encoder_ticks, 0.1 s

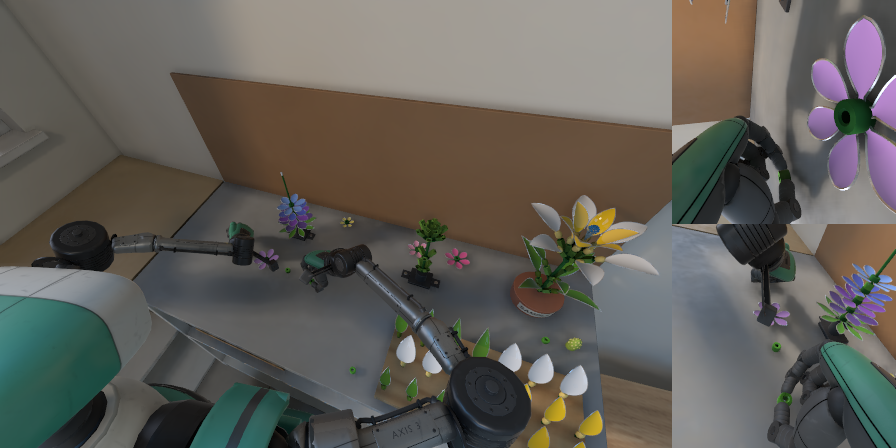R joints 94 69 -94 116 100 -43 0, 465 -142 43, -21 22 -95, 72 70 0, 3, tips 18 34 106, 19 58 108, 7 45 63, -10 42 56, -22 42 51. L joints 101 21 -113 92 38 -96 63, 580 154 6, 0 72 -70, -100 1 1, 4, tips 18 -33 107, 19 -59 109, 7 -44 65, -10 -41 58, -21 -41 52. Torso joints 172. Base. Camera 101 -352 761, 61 20 -76, 19 -98 -10
3121,2838,975,3366,3190,1559,2045,3,18,34,106,19,58,108,7,45,63,-10,42,56,-22,42,51,3196,2292,766,3099,2485,957,2768,4,18,-33,107,19,-59,109,7,-44,65,-10,-41,58,-21,-41,52,172,0,0,2048

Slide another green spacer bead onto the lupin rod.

3170,2783,1015,3320,3214,1497,2092,0,19,40,102,20,51,104,7,44,63,-10,42,57,-21,42,51,3208,2304,782,3117,2497,955,2759,7,18,-30,107,19,-61,109,7,-44,65,-10,-41,58,-21,-41,52,173,0,0,2048
